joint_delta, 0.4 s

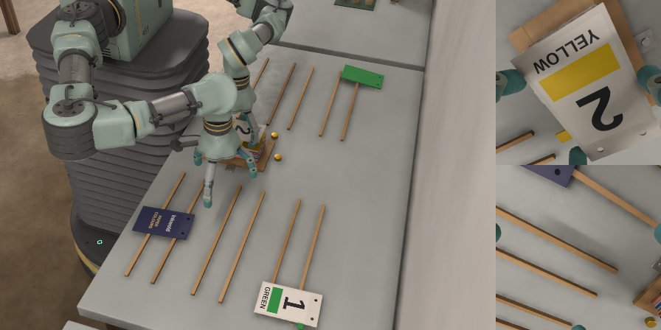R joints 95 67 -97 119 -122 105 108, 411 -342 105, 0 1 -100, -2 100 1, 137, tips 0 -77 146, 65 38 147, -66 38 147. L joints 78 -9 -82 90 -146 125 144, 387 -149 80, 0 0 -100, -1 100 0, 99, tips 0 61 146, 48 -28 146, -48 -28 147. Torso joints 269. Base. Camera 717 -1149 968, -21 69 -69, 95 30 2

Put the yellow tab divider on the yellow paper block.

R500499500500500500500501t500499500i500500500m500500500 L488500493496494490501498t500498500i500501500m500501500 B500500500
